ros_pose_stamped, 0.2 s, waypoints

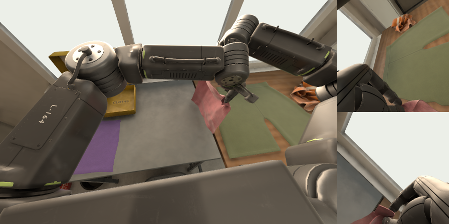R 554 -258 271, 0 0 -100, 100 4 0, 0, tips 13 32 103, 14 46 104, 5 38 54, -9 35 49, -18 34 44. L 363 -277 266, 0 0 -100, -47 88 0, 0, tips 13 -32 105, 15 -44 106, 5 -37 54, -9 -36 48, -18 -35 44. Base. Head -9 56. Camera 124 -13 595, 55 -8 -83, -15 -99 0
right_pose: {position: {x: 0.5537, y: -0.2582, z: 0.2715}, orientation: {x: -0.691, y: -0.722, z: 0.001, w: 0.002}}
right_gripper: {position: 0.0000}
right_thumb: {thumb_x: 0.0132, thumb_y: 0.0324, thumb_z: 0.1027}
right_index: {index_x: 0.0144, index_y: 0.0462, index_z: 0.1036}
right_middle: {middle_x: 0.0055, middle_y: 0.0377, middle_z: 0.0543}
right_ring: {ring_x: -0.0086, ring_y: 0.0352, ring_z: 0.0486}
right_little: {little_x: -0.0183, little_y: 0.0343, little_z: 0.0441}
left_pose: {position: {x: 0.3629, y: -0.2774, z: 0.2664}, orientation: {x: -0.241, y: 0.971, z: -0.001, w: 0.002}}
left_gripper: {position: 0.0000}
left_thumb: {thumb_x: 0.0131, thumb_y: -0.0316, thumb_z: 0.1049}
left_index: {index_x: 0.0152, index_y: -0.0438, index_z: 0.1058}
left_middle: {middle_x: 0.0053, middle_y: -0.0375, middle_z: 0.0540}
left_ring: {ring_x: -0.0087, ring_y: -0.0358, ring_z: 0.0484}
left_little: {little_x: -0.0182, little_y: -0.0347, little_z: 0.0438}
base: {forward: 0.0000, left: 0.0000, turn_left: 0.000}
head: {pan: -0.149, tilt: 0.981}

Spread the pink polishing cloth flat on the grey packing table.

right_pose: {position: {x: 0.5537, y: -0.2583, z: 0.2715}, orientation: {x: -0.692, y: -0.722, z: 0.001, w: 0.002}}
right_thumb: {thumb_x: 0.0136, thumb_y: 0.0349, thumb_z: 0.1019}
right_index: {index_x: 0.0147, index_y: 0.0439, index_z: 0.1028}
right_middle: {middle_x: 0.0055, middle_y: 0.0378, middle_z: 0.0544}
right_ring: {ring_x: -0.0090, ring_y: 0.0354, ring_z: 0.0490}
right_little: {little_x: -0.0177, little_y: 0.0339, little_z: 0.0441}
left_thumb: {thumb_x: 0.0136, thumb_y: -0.0413, thumb_z: 0.1021}
left_index: {index_x: 0.0159, index_y: -0.0346, index_z: 0.1028}
left_middle: {middle_x: 0.0053, middle_y: -0.0375, middle_z: 0.0539}
left_ring: {ring_x: -0.0090, ring_y: -0.0352, ring_z: 0.0482}
left_little: {little_x: -0.0177, little_y: -0.0339, little_z: 0.0445}
